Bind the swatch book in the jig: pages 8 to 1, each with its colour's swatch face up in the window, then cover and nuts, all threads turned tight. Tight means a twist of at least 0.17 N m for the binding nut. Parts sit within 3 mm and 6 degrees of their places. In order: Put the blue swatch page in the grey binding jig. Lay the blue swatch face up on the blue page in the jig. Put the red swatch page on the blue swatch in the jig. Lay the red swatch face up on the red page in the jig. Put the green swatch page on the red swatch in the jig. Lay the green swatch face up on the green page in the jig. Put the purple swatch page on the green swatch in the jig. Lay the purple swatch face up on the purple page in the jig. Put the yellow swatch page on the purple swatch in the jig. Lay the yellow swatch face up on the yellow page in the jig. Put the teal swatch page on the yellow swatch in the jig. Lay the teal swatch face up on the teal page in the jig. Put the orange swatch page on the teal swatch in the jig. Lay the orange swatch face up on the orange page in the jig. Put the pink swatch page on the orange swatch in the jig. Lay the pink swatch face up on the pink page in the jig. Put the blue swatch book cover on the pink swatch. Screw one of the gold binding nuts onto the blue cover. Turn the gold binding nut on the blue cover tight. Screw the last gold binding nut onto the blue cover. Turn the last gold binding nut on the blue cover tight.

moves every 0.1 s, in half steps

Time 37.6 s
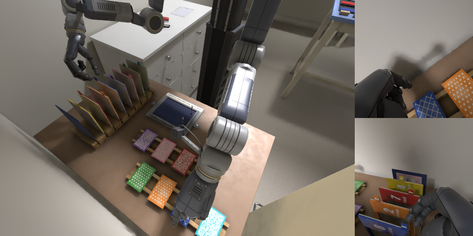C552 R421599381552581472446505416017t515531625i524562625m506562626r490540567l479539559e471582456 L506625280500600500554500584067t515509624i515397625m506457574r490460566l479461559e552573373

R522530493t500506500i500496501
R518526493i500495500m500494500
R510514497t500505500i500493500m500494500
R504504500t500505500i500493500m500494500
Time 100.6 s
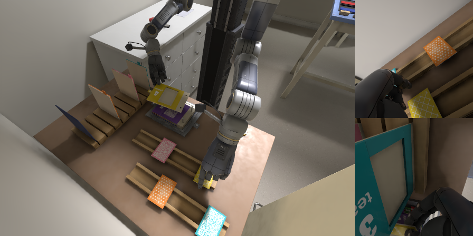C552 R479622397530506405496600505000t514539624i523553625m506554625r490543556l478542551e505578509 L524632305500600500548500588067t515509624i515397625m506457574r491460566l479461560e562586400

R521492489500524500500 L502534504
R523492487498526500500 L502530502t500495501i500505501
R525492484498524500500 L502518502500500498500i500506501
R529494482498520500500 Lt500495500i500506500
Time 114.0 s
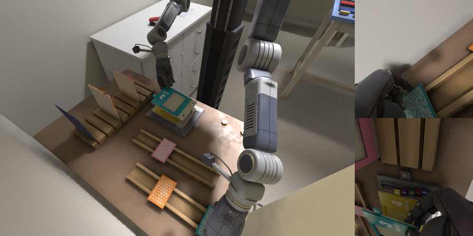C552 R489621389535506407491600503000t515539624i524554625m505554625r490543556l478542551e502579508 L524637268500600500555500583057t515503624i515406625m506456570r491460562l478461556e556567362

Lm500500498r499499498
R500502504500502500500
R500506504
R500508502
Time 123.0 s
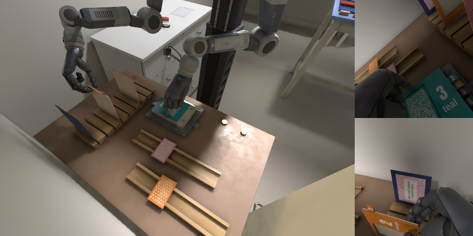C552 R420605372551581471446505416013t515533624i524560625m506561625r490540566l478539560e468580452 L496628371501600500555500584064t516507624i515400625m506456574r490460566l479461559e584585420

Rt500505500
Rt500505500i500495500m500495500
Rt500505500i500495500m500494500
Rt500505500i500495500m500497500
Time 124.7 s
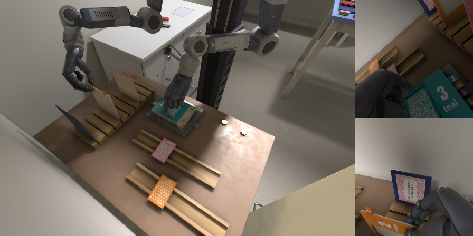C552 R420605372551581471446505416000t515539624i524554625m508554625r490541558l479540552e469580452 L496626371501600500555500583067t515509624i515398625m506456574r490460566l479461559e584585420

R502474500 L497474450500498500500
R502450498500500498500 L493492412
R512430495495500490500t502521491r499501499l500501499 L491500390500498500500
R528422492489500481500 L491502382500496500500
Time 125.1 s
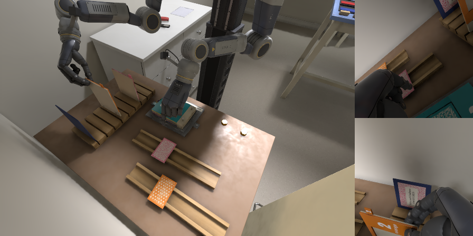C552 R421595371554579470446505416000t515539624i524554625m508554625r490542556l478541551e467578451 L494623354501600500554500584066t515509624i515399625m506456574r490460566l479461559e575587415

R558432493480502463500 L491502382
R584448497475508445500 L493502384
R593476518486522439500 L493502384498496502500
R591502543506534438500 L493502382
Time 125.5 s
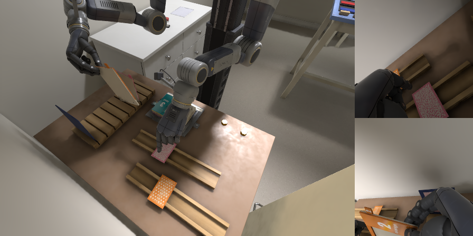C552 R437583371574551455442514420000t515539624i524554625m508554626r490542556l478542551e475582455 L492624327501600500552499585066t515509624i515399625m506456574r490460566l479461559e562586403

R586518557518540437500 L491500382498496500500
R582524561524542438500 L491502384
R578526563526542438500 L491506390500498500500
R578524563526542438500 L492508402
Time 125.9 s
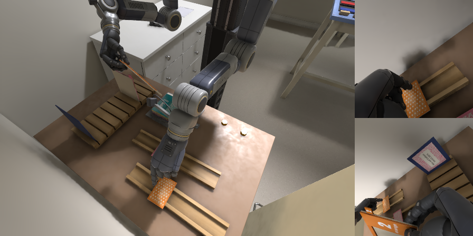C552 R455587383574525437436555446000t515539624i524554625m508554626r490542556l478542551e491587478 L490626302501600501550499586066t515509624i515399625m506456574r490460566l479461559e551580385

R580524561528540440500 L496514430498498502500
R582526561528540440500 L498520462
R580532561526542440500t503520492m497489494r500501500 L499516486
R573540556526542440500
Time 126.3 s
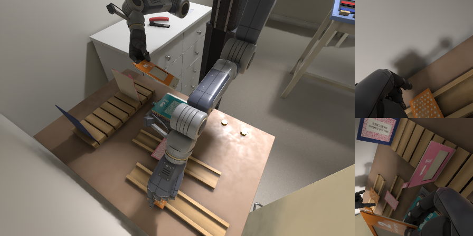C552 R472593395558510419457588479000t515539624i524554625m507554626r490543556l478542551e501581504 L489629291500600501550500587066t515509624i515399625m506456574r490460566l479461559e547575377

R550562535523536449500
R525584513518528459500
R506596496514520467500
R495592488511516475500 L500500500
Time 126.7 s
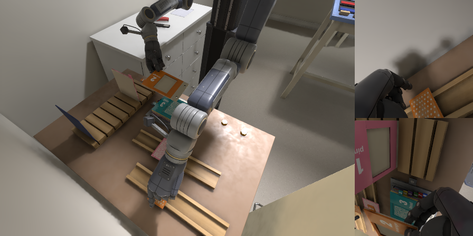C552 R479609399541506409486599500000t515539624i524554625m505553625r490543556l478542551e505577511 L489629291500600500549500587066t515509624i515399625m506456574r490460566l479461559e547575377

R493572490509512483500m500491495
R498550496507508490500
R500526498504504494500
hold
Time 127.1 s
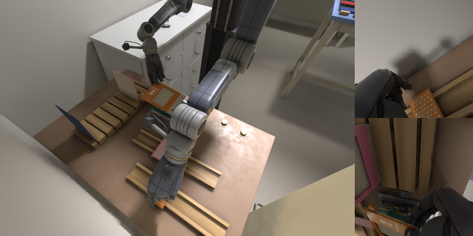C552 R477622397536507407496600505000t515539624i524554625m505553625r490543556l478542551e504579508 L489629291500600500549500587066t515509624i515399625m506456574r490460566l479461559e547575377

hold
R500498502
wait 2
R500498502
hold
Rt502521491
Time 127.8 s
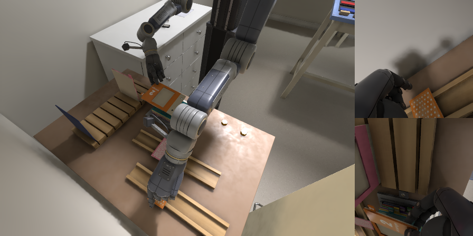C552 R477621397536507407496600506000t515539624i524554625m505553625r490543556l478542551e504579507 L489629291500600500549500587066t515509624i515399625m506456574r490460566l479461559e547575377

hold
R500500502
hold
R508498498496502502500 L500506502
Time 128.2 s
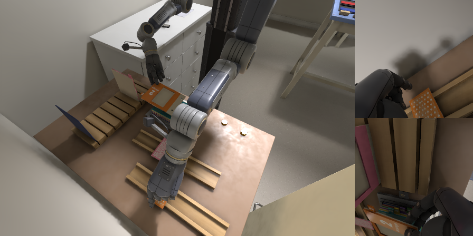C552 R477622397535507407495600505000t515539624i524554625m505554625r490543556l478542551e504579507 L489629291500600500549500587066t515509624i515399625m506456574r490460566l479461559e547575377

R523494487492502506500 L500522502
R535494480490502509500e493494514 L500532502
R539496478490502509500 L500534502
R539500480492500506500 L500526500t500495500i500503500
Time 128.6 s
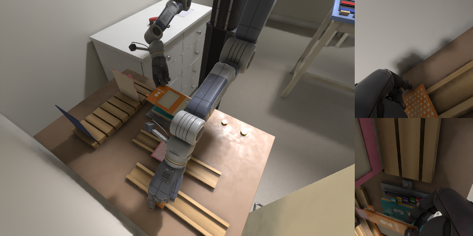C552 R484621392534502406490599499000t515539624i524554625m505554625r490543556l478542551e504578510 L489636291500600500550500587066t515509624i515400625m506456574r490460566l479461559e547574377

R535502480
R525500486 L502500502t500495500i500502500
R510498495t501520492i497490496m500491496 Lt500499500i500496499
Lt500495501i500497499m500500499r500500499l500500499
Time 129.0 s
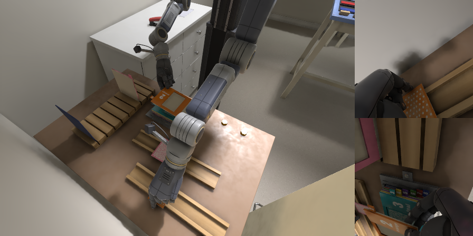C552 R489621389534502406489599498000t515539624i523554625m505554625r490543556l478542551e503578510 L489637291500600500549500587060t515505624i515404626m506456574r490460566l479461559e547574376

Lm500500497r500500497l500500498
Li500501500l500500497
Lm500500497r500500497
Lm500500497r500499498l501499498
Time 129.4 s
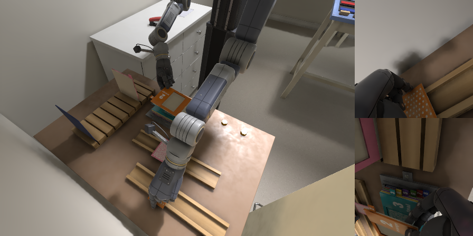C552 R488621389534502406489599498000t514539624i523554625m505554625r490543556l478542551e503578509 L489637291500600500549500587058t515503624i515405627m506456570r490460562l478461556e547574376

R502500502 Lt500496501i500499500
R502502502 Lr500499499
R502504502502500500500
R500506500 Lt500498500i500501500
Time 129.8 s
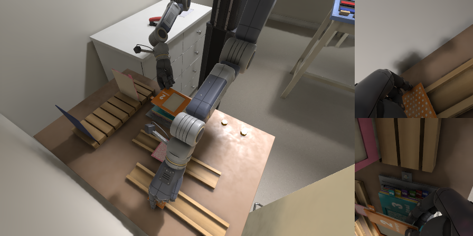C552 R489622389534503406489599499000t514539624i523554625m505554625r490543556l478542551e503578509 L489637291500600500549500587058t515502625i515402626m506456568r490459561l479460555e547574376

R500508502
R500510502
R502506502502500502500 Lt500498500i500503500
R504498502507500510500 Li500503501
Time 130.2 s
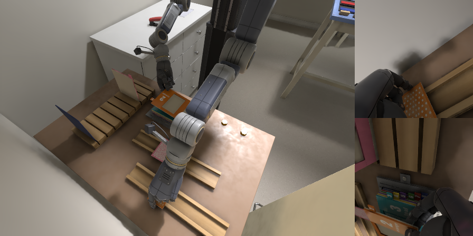C552 R489623389534505406487599500000t514539624i523554625m505554625r490543556l478542551e503578509 L489637291500600500549500587057t515502625i515403626m506456568r490459561l479460555e547574376

R504492500509500515500 Lt500497501i500503501
R504492500511500517500
R504492500509500513500 Lt500496500
hold
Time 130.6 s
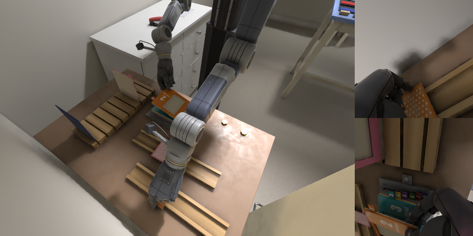C552 R489622389533515407477597507000t514539624i523554625m505554625r490543556l478542551e504578508 L489637291500600500549500587057t515502625i515403626m506456568r490459561l479460555e547574376

Lt500497500
Li500504500
hold
hold
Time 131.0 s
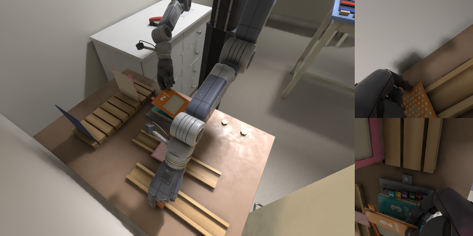C552 R489622389533515407477597507000t514539624i523554625m505554625r490543556l478542551e504578508 L489637291500600500549500587057t515502624i515404626m506456568r490459561l479460555e547574376

hold
R502500500t500520492i499489496 Lt500495501
hold
hold
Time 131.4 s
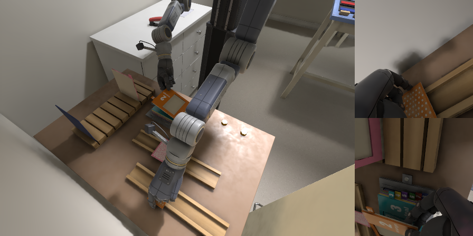C552 R489622389533515407477597507000t514539624i524554625m505554625r490543556l478542551e504579508 L489637291500600500549500587057t515501625i515404626m506456568r490459561l479460555e547574376

hold
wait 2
R502498502506502504500t501517494i498492497m500493497 L500478504
R502496502514504505500t500506498i499497499m500497499 L501458512
R502496502516504507500t500499500i500501500m500501500 L504452540
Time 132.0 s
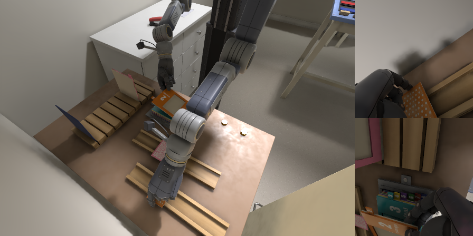C552 R489622389532520407475596513000t514539624i524554625m505554626r490543556l478542551e504579507 L489633292500600500549500587057t515501625i515404626m506456568r490459561l479460555e547575378

R500498504519504509500t500498500i500502500m500502500 L508456574
R498502508525504509500t500497500i500503500m500503500 L510466604500502500500
R495502514527506510500t500496500i500504500m500504500 L511476624500504500500
R487500525521506509500t500495500i500506500m500506500r500499502l500499501 L512482632
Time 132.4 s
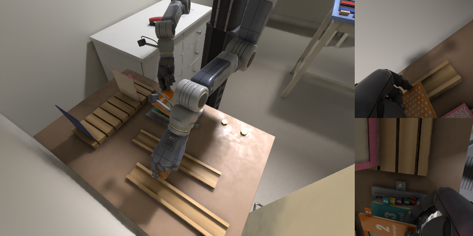C552 R489623390526538411469590530008t514535624i524558626m505557626r490543556l478542551e503581503 L490625312499600499551501586057t515501625i515404626m506456568r490459561l479460555e556583393

R484498535512502505500m501505500r500498506l501498505 L512484630500504500500
R480492537504494508500r500499504l500499504 L512484630
R480484533499484514500t501499500r500497504l500499503 L510482632500502498500
R481468521493466524500r500498504l500500502 L510482630500502498500
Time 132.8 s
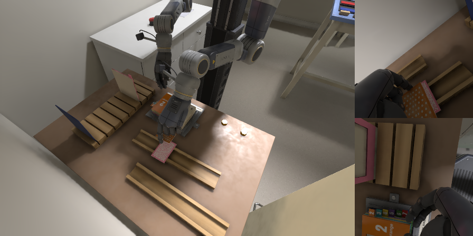C552 R484622398527545415461586533016t514532624i524562626m506562626r490541561l478540555e505579507 L493621340500600499552501585057t515501625i515404626m506456568r490459561l479460555e568587410

R482456507490452535500 L512484628500504500500
R482450501488444541500l501500502 L511492618
R482448501487440543500r500500502 L508504604500502500500
R478446501489438545500r500501502l501500502 L506520572500502500500
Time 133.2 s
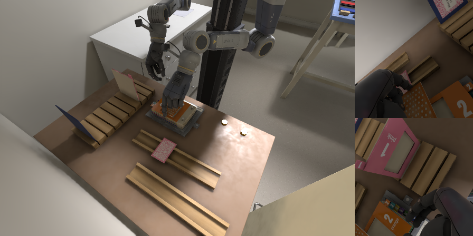C552 R481612399547548426431572503016t515531624i524562626m506562626r490539565l478540557e503578510 L495620366499600498554502584057t515501625i515404626m506456568r490459561l479460555e581586418

R468446504491440543500 L504530540502502500500
R444452509492440539500l500500502 L501524518
R419456515496442536500
R397456514496444534500
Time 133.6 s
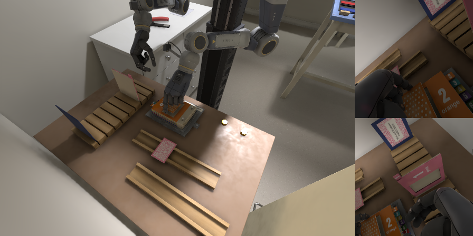C552 R469601402559561447419548465016t515531624i524562626m506562626r490540566l478539559e499582503 L495624371499600499554502584057t515501625i515404626m506456568r490459561l479460555e584585420

R384458507494446534500
R381458491486448537500
R385462479482452539500
R402482478482456537500
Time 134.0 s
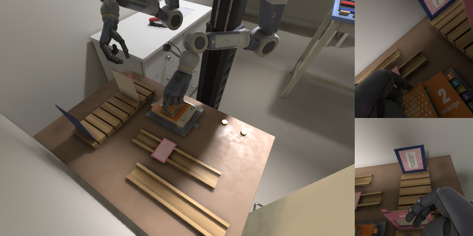C552 R443593401558573464430523432016t515531624i524562626m506562626r490540566l478539560e489587474 L495624371499600499554501584057t515501625i515404626m506456568r490459561l479460555e584585420

R425506482486460531500
R455524491491472523500
R480530499495484516500
R496520502498492508500
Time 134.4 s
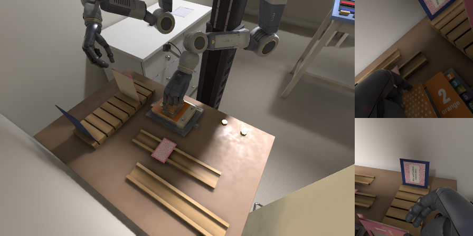C552 R431597398552580471445506417016t515531624i524562626m506562626r490540566l478539560e482585465 L495624371500600499555501584057t515501625i515404626m506456568r490459561l479460555e584585420

hold
hold
R502500500 L502500500
hold
hold
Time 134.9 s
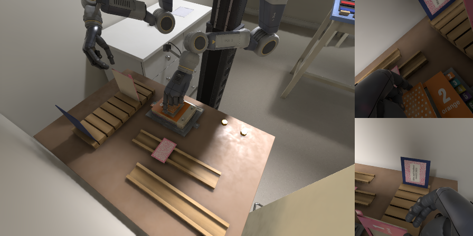C552 R431598398552581472445506416016t515531624i524562626m506562626r490540566l478539560e482585465 L495624371499600499555501584057t515501625i515404626m506456568r490459561l479460555e584585420

R512512497 L502504502
R519526491t500504500i499495500m500495500 L504510502
R523532489498500502500t500505500i499494500m500494500 L504512502
R521530489t500505500i500494500m500494500 L502510502t500497500
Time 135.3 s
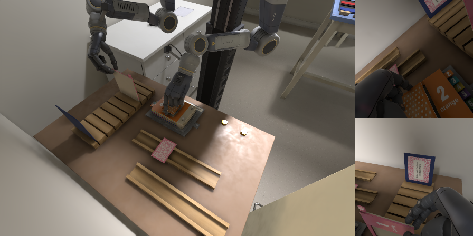C552 R435604396551581471445505416008t515535624i523558626m506557626r490540566l478539560e485586468 L496626371500600499555501584057t515501625i515404626m506456568r490459561l479460555e585585420

R514518493t500505500i500494500m500494500 Lt500499500i500501500
Rt500504500i500494500m500494500 Lt500501500i500499500
Rt500501500m500498499 Lt500502500i500498500
Rt501508497i499496498m500496497r500500499l501500499 L502500500t500502500i500498500
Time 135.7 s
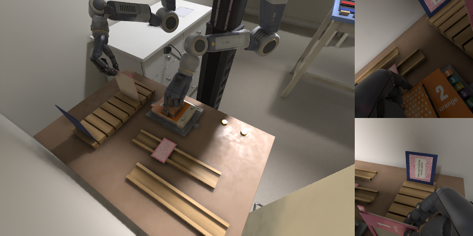C552 R436605396551581471445504416003t515536625i524553626m506554626r490540566l478539560e486586470 L496627371500600499555501584059t515503625i515402626m506456568r490459561l479460555e585585420

Rt502517493i498494496m499493495r500500497l501500497
Rt502523491i498492496m499491495 Lt500502500m500500503r500500502l500500502
Rt502521491i498491496r500500497l501500497 Lt500502500i500499500m500500504r500501503l500501502
Rt502520492i498490496m500490495r500500497 Lm500500504r500501503l500501503
